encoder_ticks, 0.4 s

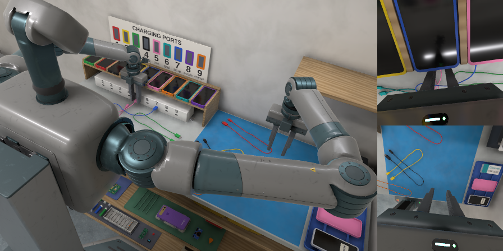R joints 106 76 -103 111 94 -91 34, 501 -490 1099, 0 0 -100, -1 -100 0, 40. L joints 80 36 -101 81 84 -72 47, 677 252 888, 0 0 -100, 0 -100 0, 27. Torso joints 807. Base. Camera -280 -501 1839, 66 31 -68, 47 -88 6
3256,2917,873,3305,3120,1013,2437,40,2961,2457,900,2971,3007,1227,2581,27,807,0,0,2048

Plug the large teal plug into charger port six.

3256,2917,873,3305,3120,1013,2437,40,2971,2463,903,2986,3012,1215,2586,27,807,0,0,2048
